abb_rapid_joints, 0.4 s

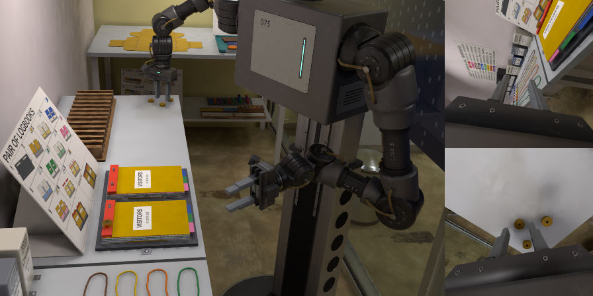R joints 85 123 -120 96 -56 -1 -139, 43 -708 893, 0 0 -100, 36 -93 0, 40. L joints -12 17 -71 128 69 -7 -109, 366 113 969, 99 -6 -10, -10 1 -100, 40. Torso joints 824. Base. Camera 1024 861 1616, -57 -68 -46, -78 62 5
T_ROB_R: MoveAbsJ [85.4,122.8,-120.1,95.6,-56.0,-0.7,-139.4], vmax, fine, tool0;
T_ROB_R: g_MoveTo 40.5;
T_ROB_L: MoveAbsJ [-11.8,17.2,-70.6,128.2,69.1,-7.2,-109.2], vmax, fine, tool0;
T_ROB_L: g_MoveTo 39.9;
Set_torso [824.4];
Set_base [0.0,0.0,0.0];

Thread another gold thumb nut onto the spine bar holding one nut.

T_ROB_R: MoveAbsJ [89.9,121.4,-127.0,92.4,-52.9,-1.5,-141.0], vmax, fine, tool0;
T_ROB_L: MoveAbsJ [-11.8,17.2,-70.6,127.9,69.1,-7.1,-108.9], vmax, fine, tool0;
Set_torso [825.7];
Set_base [0.2,0.0,0.0];
